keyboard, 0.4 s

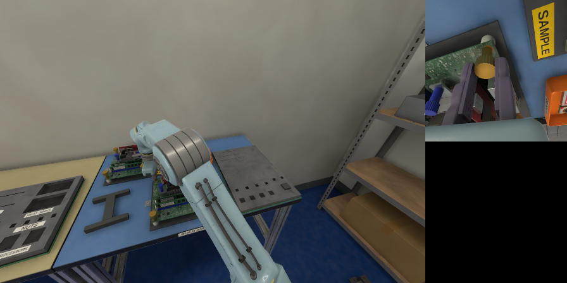R -257 479 509, 0 100 0, -15 0 99, 21. Camera 526, 0 53 85, 100 0 0

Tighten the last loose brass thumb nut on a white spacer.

> d5 s1 e22 x21
